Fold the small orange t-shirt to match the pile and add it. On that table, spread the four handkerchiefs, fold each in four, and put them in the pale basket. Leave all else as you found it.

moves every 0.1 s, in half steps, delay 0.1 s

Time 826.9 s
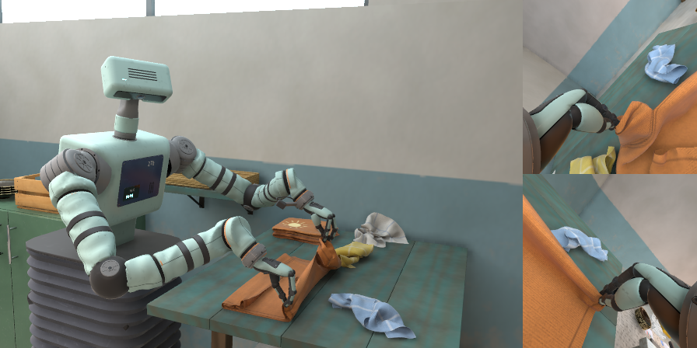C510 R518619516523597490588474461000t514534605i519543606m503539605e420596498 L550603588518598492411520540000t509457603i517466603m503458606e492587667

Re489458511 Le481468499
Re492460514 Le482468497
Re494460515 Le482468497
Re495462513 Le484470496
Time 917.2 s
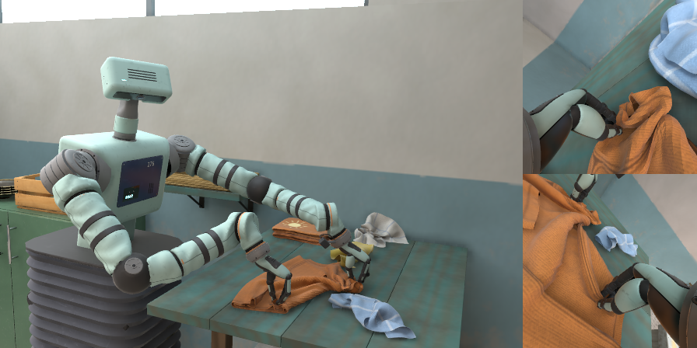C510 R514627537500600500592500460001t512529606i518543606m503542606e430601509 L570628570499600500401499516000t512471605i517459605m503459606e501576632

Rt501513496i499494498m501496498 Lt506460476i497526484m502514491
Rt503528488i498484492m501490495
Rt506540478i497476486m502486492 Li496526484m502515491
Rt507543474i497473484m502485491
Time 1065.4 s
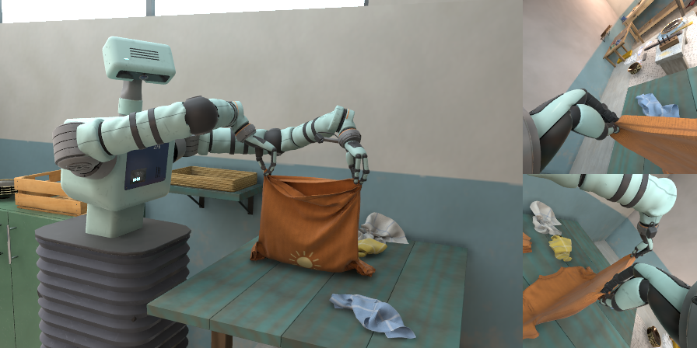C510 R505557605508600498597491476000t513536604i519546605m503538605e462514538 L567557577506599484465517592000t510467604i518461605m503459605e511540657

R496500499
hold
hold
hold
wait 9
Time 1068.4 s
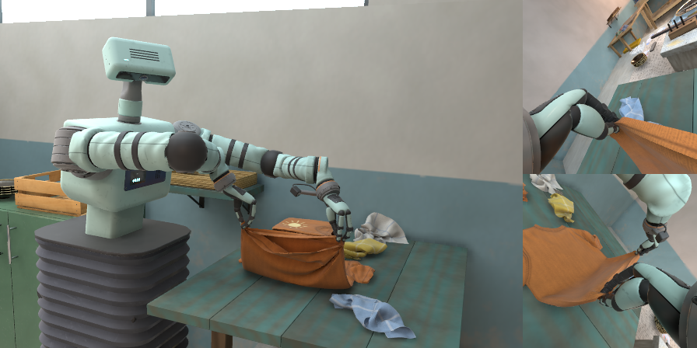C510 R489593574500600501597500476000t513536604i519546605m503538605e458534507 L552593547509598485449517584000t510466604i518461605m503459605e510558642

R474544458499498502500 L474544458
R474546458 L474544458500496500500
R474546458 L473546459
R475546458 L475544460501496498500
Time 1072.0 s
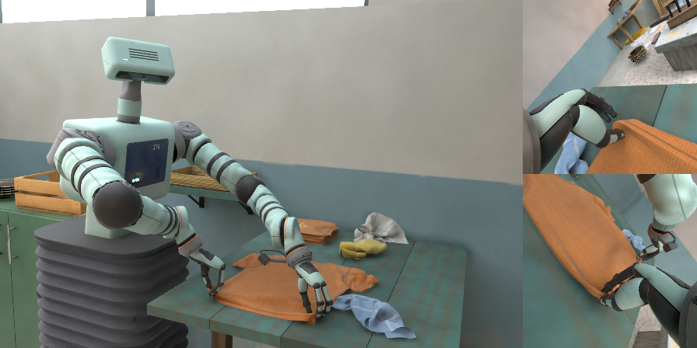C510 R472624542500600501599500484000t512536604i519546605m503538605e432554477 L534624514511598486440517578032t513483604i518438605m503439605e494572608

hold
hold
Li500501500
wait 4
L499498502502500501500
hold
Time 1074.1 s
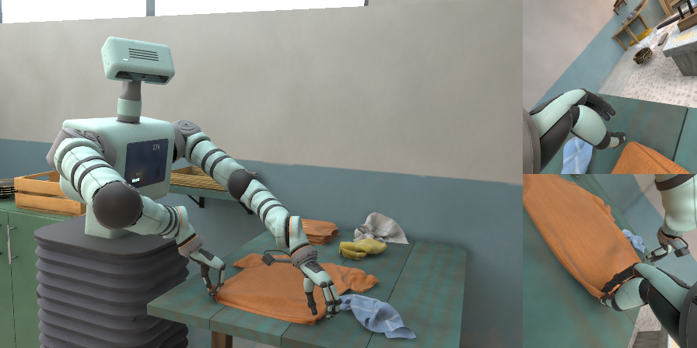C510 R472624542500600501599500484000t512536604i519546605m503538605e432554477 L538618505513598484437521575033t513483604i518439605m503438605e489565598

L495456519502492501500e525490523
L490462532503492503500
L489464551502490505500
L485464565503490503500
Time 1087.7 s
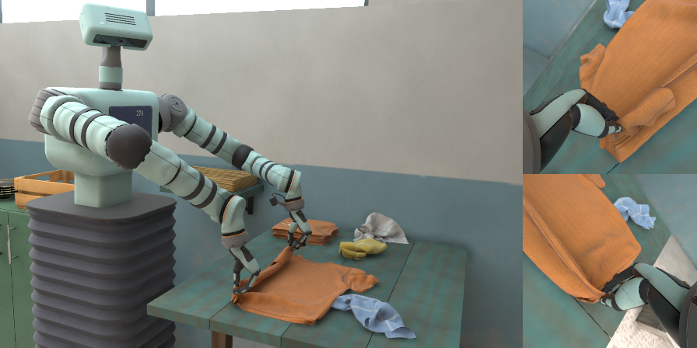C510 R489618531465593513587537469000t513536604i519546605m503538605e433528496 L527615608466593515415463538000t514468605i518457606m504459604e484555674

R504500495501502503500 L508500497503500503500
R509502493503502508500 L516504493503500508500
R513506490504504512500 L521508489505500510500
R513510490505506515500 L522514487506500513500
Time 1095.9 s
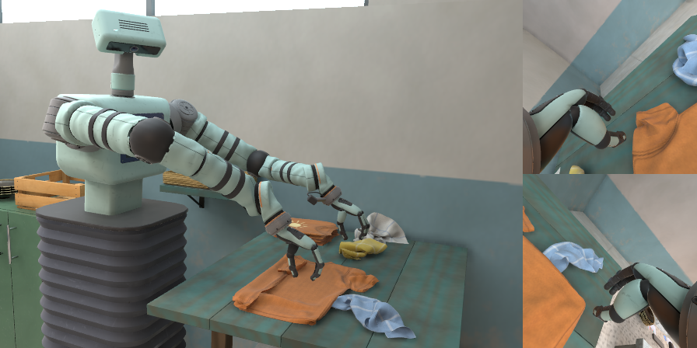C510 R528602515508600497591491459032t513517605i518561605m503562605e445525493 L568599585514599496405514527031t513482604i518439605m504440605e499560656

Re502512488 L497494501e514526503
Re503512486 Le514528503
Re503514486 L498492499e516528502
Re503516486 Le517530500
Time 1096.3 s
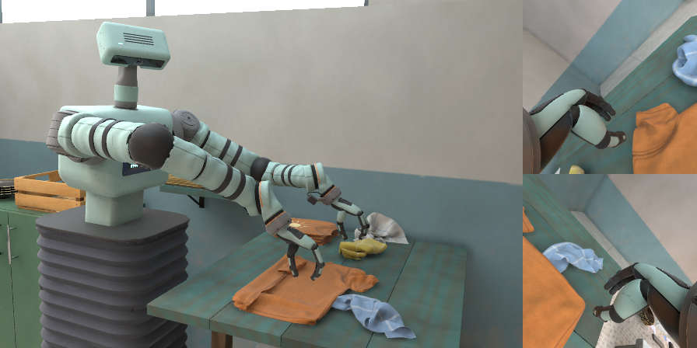C510 R528601515508600497591491460032t513517605i518561605m503562605e446528489 L568599585514599496405514527031t513482604i518439605m504440605e502566657

Re503516486 Le517530500
Re503516486 Le517528500
Re504516489 Le517528500
Re504516489 Le518528498
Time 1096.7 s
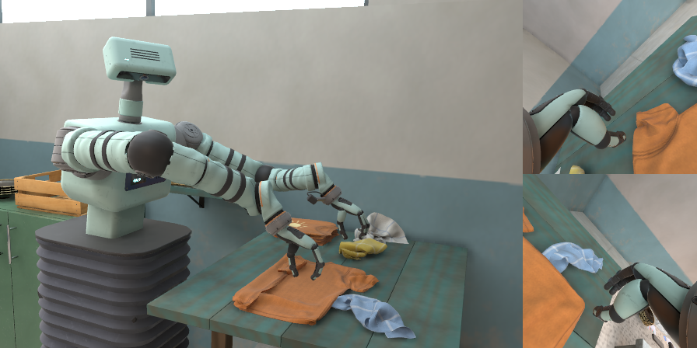C510 R528601515508600497591491460032t513517605i518561605m503562605e446531486 L568599585514599496405514527031t513482604i518439605m504440605e505573658

Re504518489 L497496501e518528498
Re504520489 Le519528496
R497498501e504520489 L498496499e520528497
Re505518491 L498498499e519526496
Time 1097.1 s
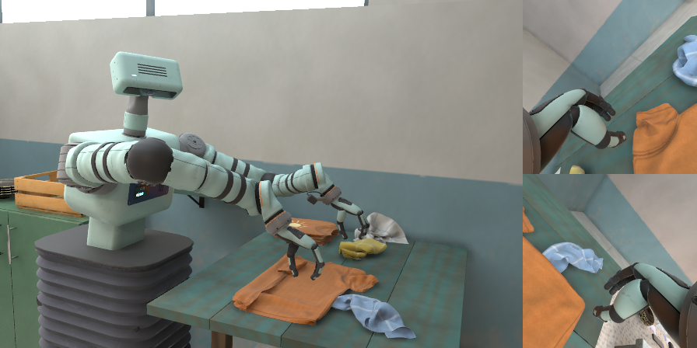C510 R528602515508600497591491459032t513517605i518561605m503562605e446535483 L568599585514599496405514527031t513482604i518439605m504440605e509579659

Re505516493 Le515520495
R498496499e504512495 L497498501e510514495
Re503512497 Le506512496
R496500500
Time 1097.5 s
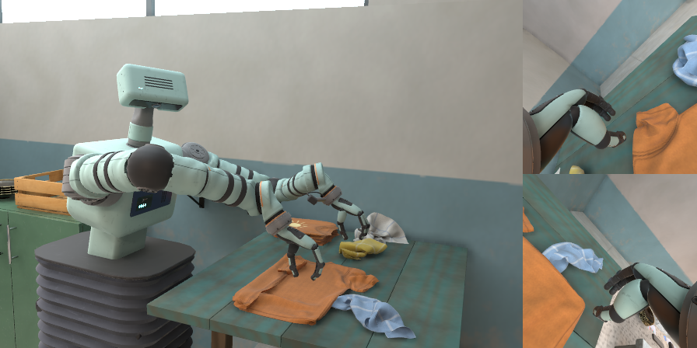C510 R528601515508600497591491460032t513517605i518561605m503562605e446537481 L568599585514599496405514527031t513482604i518439605m504440605e512583659

hold
R497500501
hold
hold
hold
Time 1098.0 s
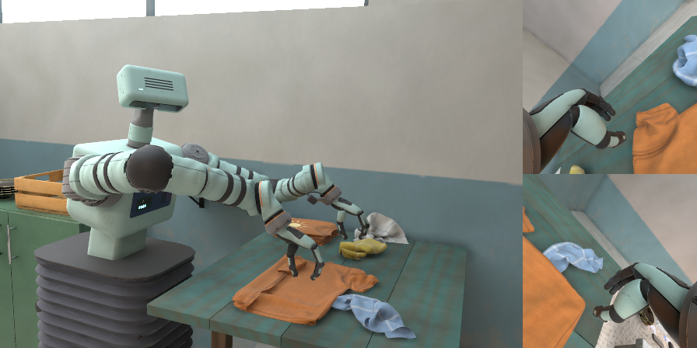C510 R528602515508600497591491460032t513517605i518561605m503562605e446537481 L568599585514599496405514527031t513482604i518439605m504440605e512583658

R501500498t500502500i500497500m500498500 L503500497499494502500t500499500m500502500
R503500497501500503500t500504500m500499500 L511502494500486504500t500497500i500503500m500503500
R508504495t501515497i500490498m500495499 L517506489500478504500
R510508495501500503500t500502500i500498500m500499500 L522510487500472504500t500501500i500498500m500499500
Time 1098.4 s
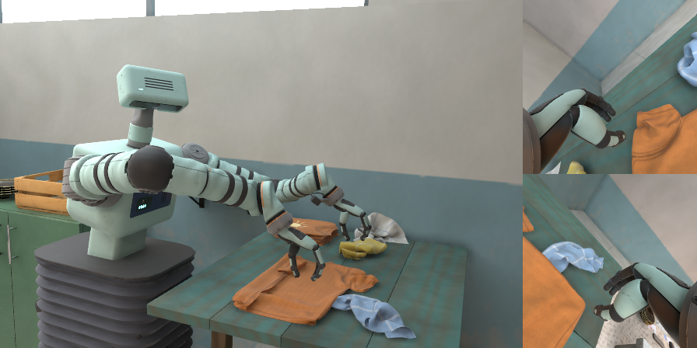C510 R529602515507600497591493459023t513522604i518557605m503560605e447538482 L571600584511599497402512518026t513480604i518441605m504442605e513582654

R510512495502500505500t501510497i500493498m500495499 L522516487500470506500t500493499i500502500m500502500
R508514495t499495501i500504501m500500501 L520518488500470506500t500499500i500500501m500501500
R508518495501500503500 L519522490502470507500t500495499i500503500
R508522497501500503500 L517526489502470507500t501487497i500509498m500505499
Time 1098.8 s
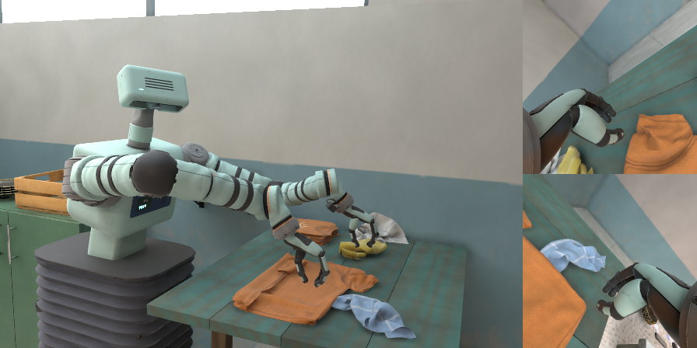C510 R532606513504600499591496459021t513523604i518556605m503558605e449540483 L576605581506600499400506494023t513477604i518442605m504443605e514582643

R506524496500500504500 L514528491500470506500t500502501i500501500m500499500
R506526496502500505500 L514530492500472506500
R507530498 L513534494500474504500
R505534498 L510538495499476502500m500499500
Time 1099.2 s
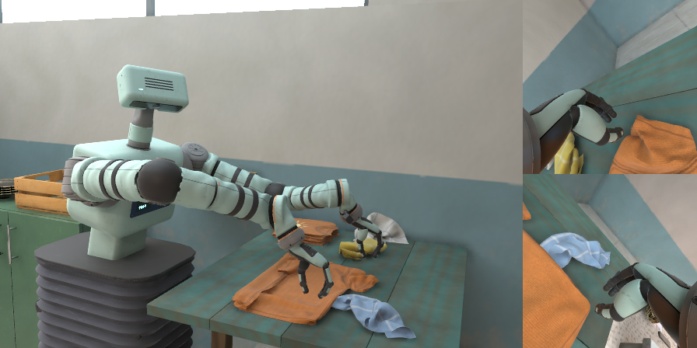C510 R534613513500600500591500459024t512521604i518558606m503558606e451545484 L580613579500600500404500473023t513478605i518443605m504442605e513582633

R503544497500500500500 L508544495500480500500
R503550497 L506550496500484500500
R503544499500500500500 L503542499500488500500
R499530502 L500528500
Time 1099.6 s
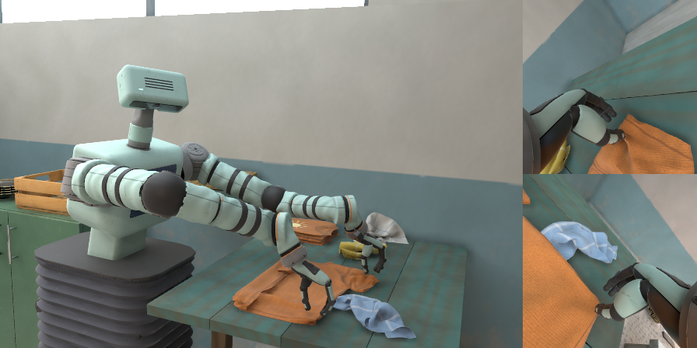C510 R535623512500600500591500459024t512521604i518558606m503558606e453552486 L582623578499600500408499460024t513479605i518443605m504442605e512583627

R497520501 L497520501501498498500
R497516501 L495516502
R497512501 L495512502
R497508501 L497508501
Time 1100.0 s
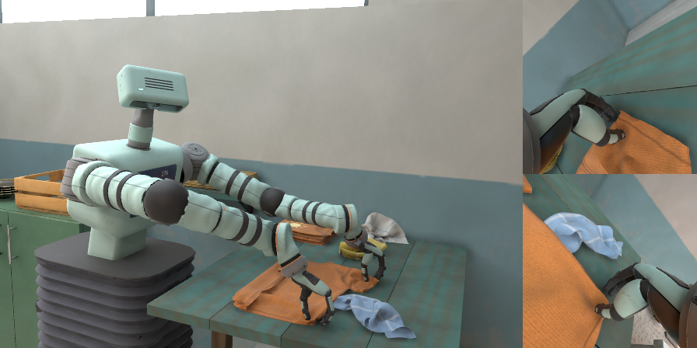C510 R535628512500600500591500459024t512521604i518558606m503558606e453555486 L582628578500600500409500459024t513479605i518443605m504442605e511585626

R497504501 L497504501
R498504499 L497504501
hold
R500504500
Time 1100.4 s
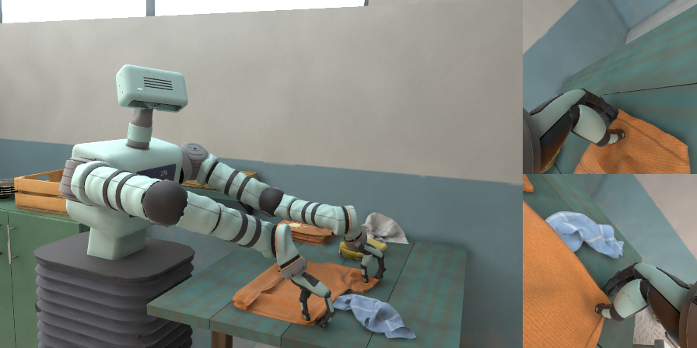C510 R535628512500600500591500459024t512521604i518558606m503558606e454555486 L582628578500600500409500460023t513478605i518443605m504442605e511584625

Rt500499501e505500504 Lt500501500
hold
Rt501499501
Rt501503500i500496500m500496500 Lt500498500i500502500m500502500
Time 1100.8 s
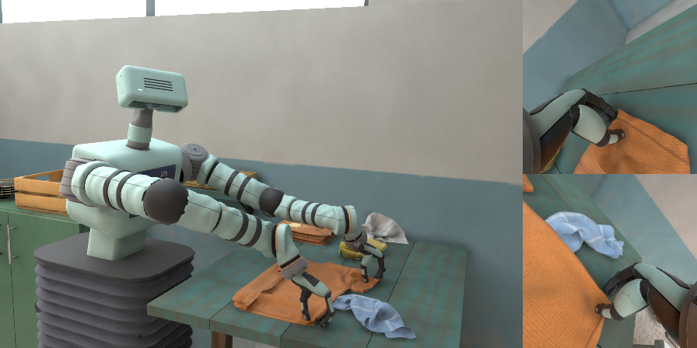C510 R535628512500600500591500459024t512521605i518558606m503558606e454554487 L582628578500600500409500460024t513478604i518443605m504442605e511585625

R496504500t501506500i500494500m500494500 L496502500t500496500i500504500m500504500
Ri500494500m500494500 Li500504500
R496506500t500506500i500494500m500494500 L496504500t500496500i500505500m500504500
R495506502t500506500i500494500m500494500 L494504500t500496500i500505500m500504500
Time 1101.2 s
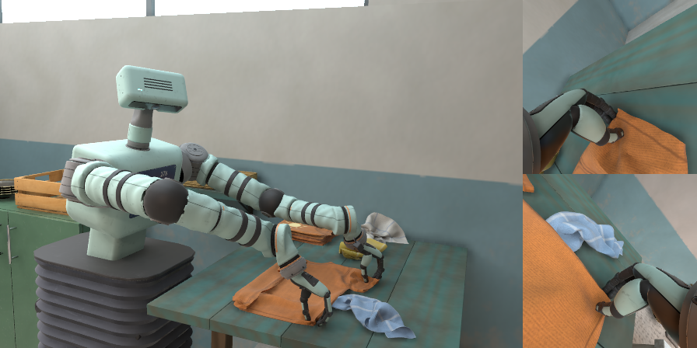C510 R534628512500600500591500459014t512525605i518551606m503551606e454554486 L581628578500600500409500459016t513475604i518447605m504446605e511585625

R495506502t500506500i500494500m500494500 Lt500496500i500505500m500504500
R496506500t500507499i500493499m500494499 L496504500t500497500i500505500m500504500
R496506500t501507499i500493499m500494499 L496504500t500496500i500505500m500504500
R496506500t501502499i500494499m500494499 L496502500t500496500i500505500m500504500
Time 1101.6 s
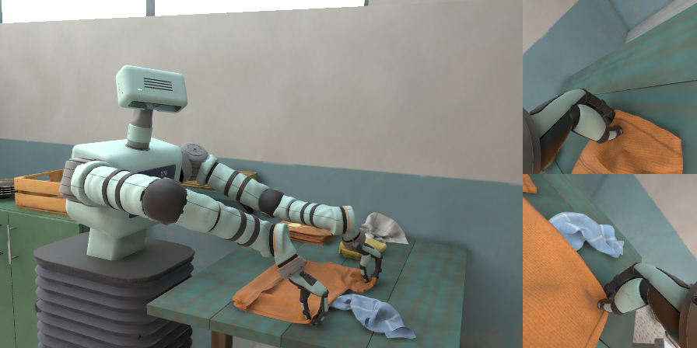C510 R533628513500600500591500459001t512530605i518544605m503544605e453554486 L580628577500600500409500460007t513471604i518453606m504451605e511586626

Ri500495499m500495500 Lt500496500i500506499m500504500
Rt500502500i500496499 Lt500496500i500506499m500505500
Rt502516495i499490496m501496497 Lt500501500i500506499m500505500
Rt504531485i497481490m501491493 Lm500505500
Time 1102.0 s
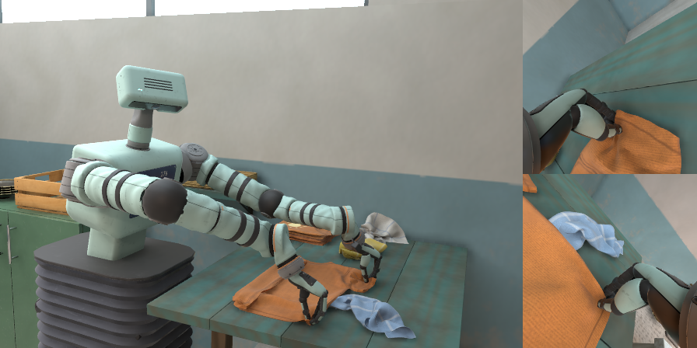C510 R533628513500600500591500459000t513530605i519542605m503542606e453554486 L580628577500600500409500459002t513470605i518457606m504455606e511586626

Rt506540476i496474484m501486491 L497504501i499505498m500506499
Lt500497499m500502499
Lt501482494i498511495m500505496
Lt504468485i497520489m501510493
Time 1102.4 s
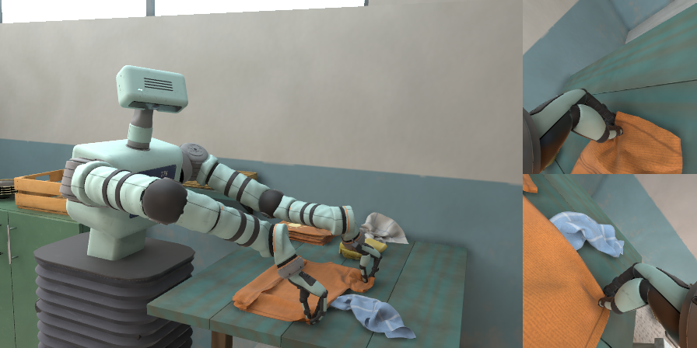C510 R533628513500600500591500459000t512532604i518542605m504541605e453554486 L580628577500600500409500459001t513472605i518460605m504458606e511586626

Lt506460477i496526484m501513492
hold
hold
hold
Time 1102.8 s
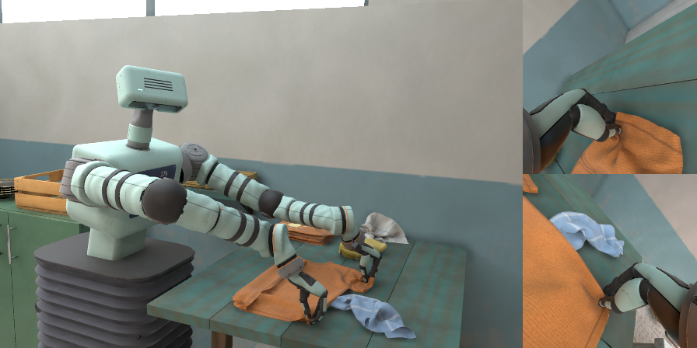C510 R533628513500600500591500459000t512532604i518542606m504541605e453554486 L580628577500600500409500459000t513470604i518459605m503462603e511586626

Li495527483
Lt505461477
R498504499 L499502502m501509495
R498500499 L499494502500504500500
R496496499499500497500 L499482504501510498500m501510494e508494518
R494488498 L498468506500516494500
R492482499497500497500 L495458507501520492500
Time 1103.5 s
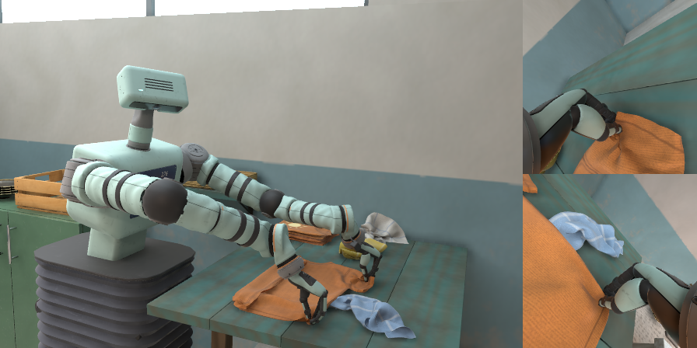C510 R533628513501600500591499459000t512532604i518542606m504541605e453553485 L581626578501600501407502464000t513470604i519459605m504462603e512586630

R489480502498500495500 L491456507502522494500
R489480500497500492500 L487458506502522494500
R489482500497500492500 L484458507500520494500
R489484502497500492500 L479460509500520494500
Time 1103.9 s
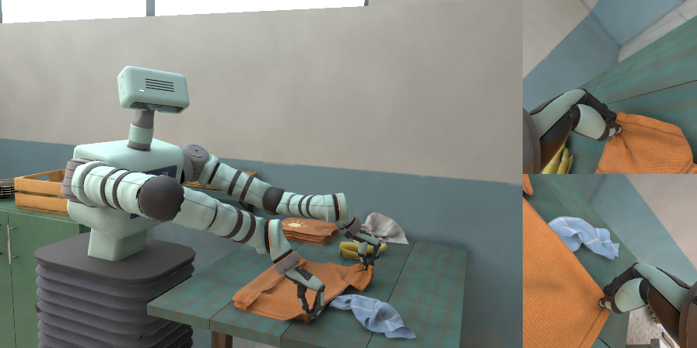C510 R532624512506600498591494460000t512532604i518542606m504541605e451552483 L579617579507600501402507480000t514469604i519458605m504463603e513585638

R486484503497500492500 L474462511500520494500
R486484503497500492500 L471466514500520494500
R486486503496500494500 L468472516500520494500
R486490503496500494500 L467474513500518494500
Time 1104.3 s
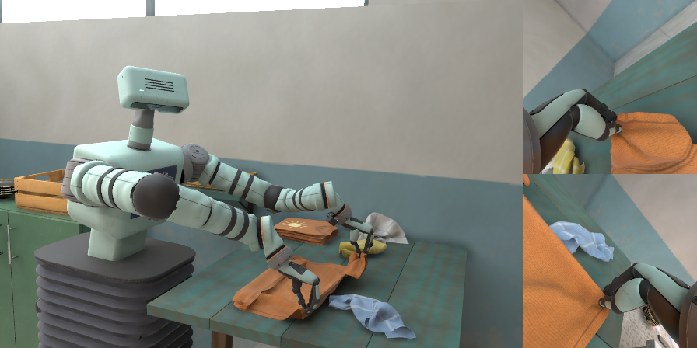C510 R529621513512599495591487460000t512532604i518542606m504541605e449550481 L574609581513599500401513496000t514469604i519458605m504463603e513586648

R485492505498500493500 L466478515500518494500
R485494505498500493500 L464482516500518494500e495496541
R485494505496500494500 L461482517500516494500
R485494505496500494500 L459484518500516494500
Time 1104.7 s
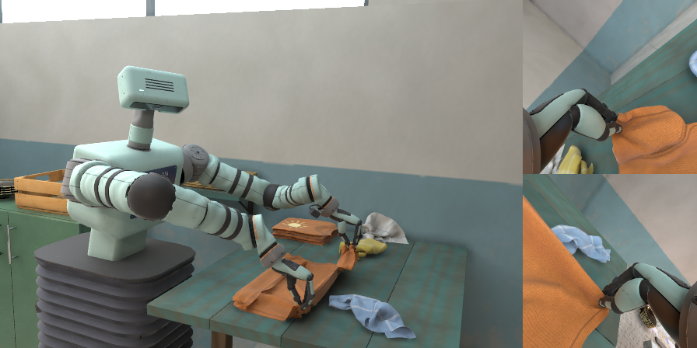C510 R527619514517598493590482460000t512532604i518542605m504541605e447550479 L566605584518598498402519510000t514469604i519458605m504463603e511586658

R485496505497500492500e497500497 L459488518498518493500
R485496505498500493500 L461492517498518493500
R486498503498500495500 L461496517498516495500
R486498503497500492500 L463500518498516495500
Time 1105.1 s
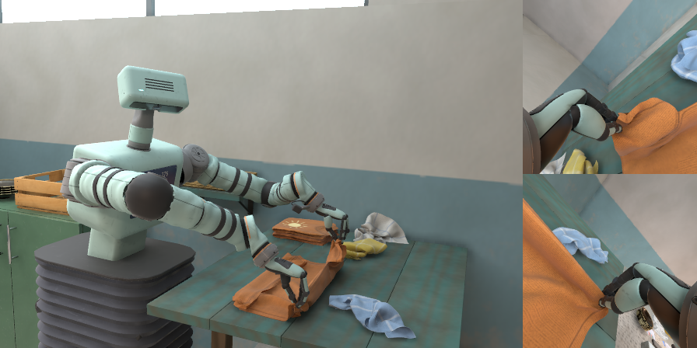C510 R524619515522597491589476461000t512532604i518542605m504541605e446551478 L558603588524597494406524523000t514469604i519458606m504463603e508586668

R485500505497500492500 L464504516498516493500
R487500506497500492500 L464510516498514493500
R488502504497500492500 L466516517497514492500
R488504504497500492500 L466520515497516492500
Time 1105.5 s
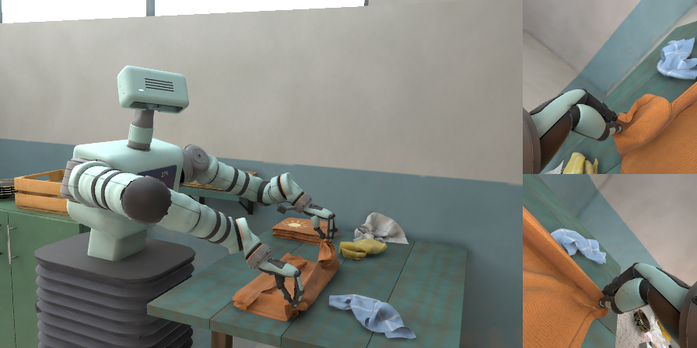C510 R522619515527595488587470461000t512532604i518542605m504541605e445553477 L550605592528595489410530533000t514469604i519458606m504463603e503588677

R488504504497500492500 L466524515497516492500
R487502506497500492500 L466526515496516494500
R490502505496500494500 L472522511498514495500
R493502502498500495500 L480518507500510496500
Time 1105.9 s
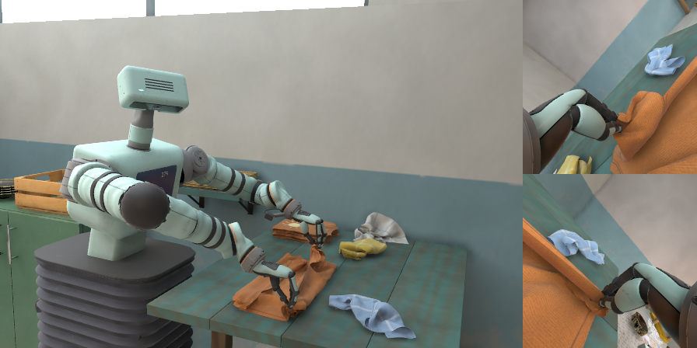C510 R520620516533593485585464462000t512532604i518542605m504541605e445556477 L543611595532593483417536543000t514469604i519458606m504463603e496589686

R496500500 L490510505
hold
hold
hold
hold
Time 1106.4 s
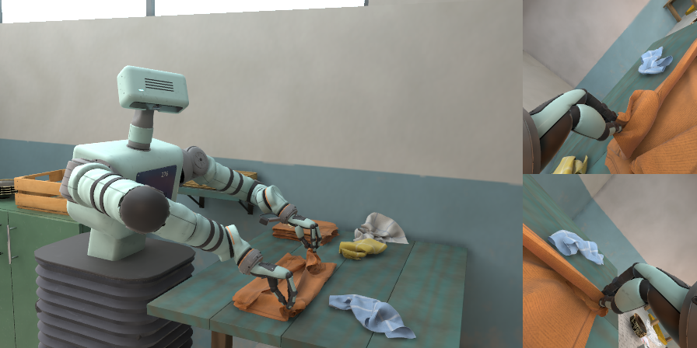C510 R519621517534593485585462463000t512532604i518542605m504541605e445556477 L541613596533593482419537545000t514469604i519458606m504463603e495590687

R497500501 L498498499
Re503494508 Le498492499
R496500499e502488511 Le492486499
R496498499e499486513 L497498501e486484497
Re499488514 L496500500e484484496
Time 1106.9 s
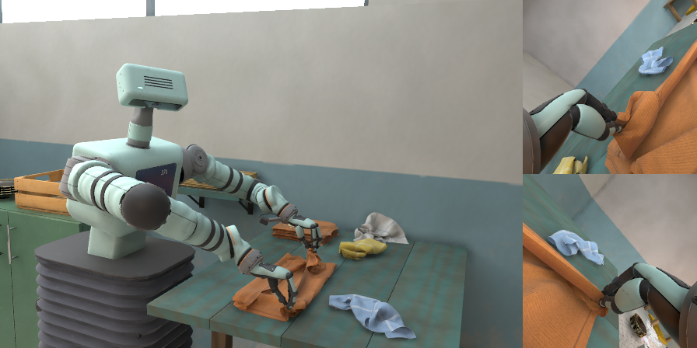C510 R519621516534593485585462463000t512532604i518542605m504541605e444554479 L542613595533593482419537545000t514469604i519458606m504463603e493587687

Re498486516 Le483480495
Re497486518 Le483480495
Re497486518 Le483478495
R496496500e498486516 L496496500e485480494
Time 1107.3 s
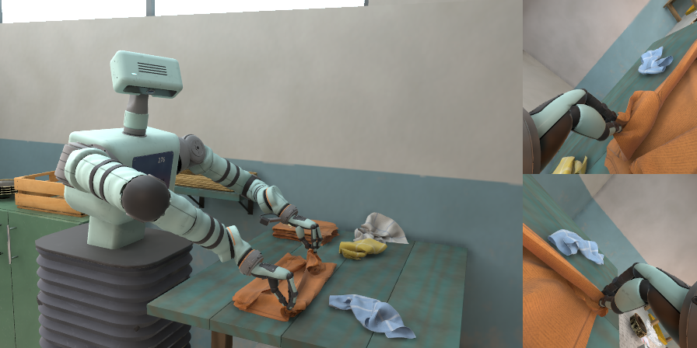C510 R519621516534593485585463463000t512532604i518542605m504541605e444550482 L542613595532593482419537545000t514469604i519458606m504463603e489582686

R496496500e499488514 L497496501e489484496
Re498492510 Le491488495
R501496498 L500496500
R501496498 L498496499
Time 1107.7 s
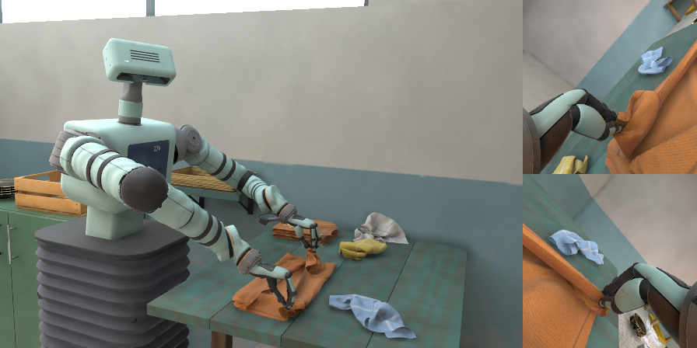C510 R519621517534593485585463463000t512532604i518542605m504541605e443548485 L541613596533593482419537545000t514469604i519458606m504463603e487579686

hold
R497494501
hold
hold
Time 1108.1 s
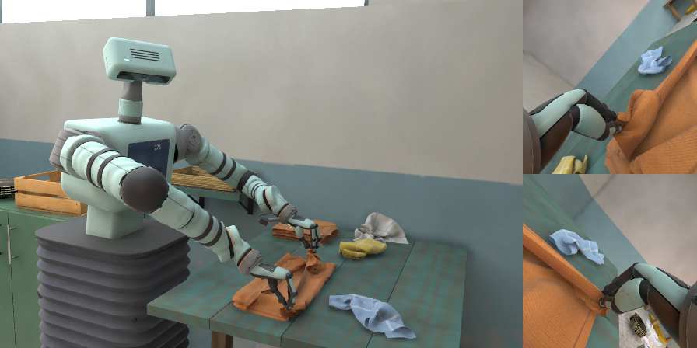C510 R519621517534593485585463463000t512532604i518542605m504541605e443548484 L541613595532593482419537545000t514469604i519458606m504463603e487580686

hold
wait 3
R496496500 L495500502
R493498502499500497500 L492504503500502500500
R491500501 L488508504501502503500
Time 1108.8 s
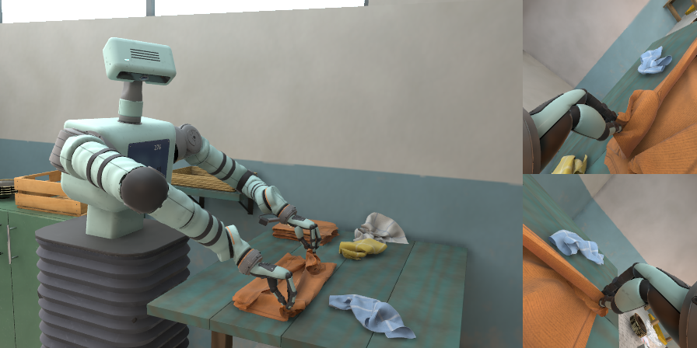C510 R519621517535592485585462463000t512532604i518542605m504541605e443549484 L541614596532593482419537545000t514469604i519458606m504463603e487580686

R490502503500500496500 L487514506501502503500
R492502503498502495500 L488516504501502503500
R495502502 L490518505503502503500
R496504500499500497500 L492518503503500503500
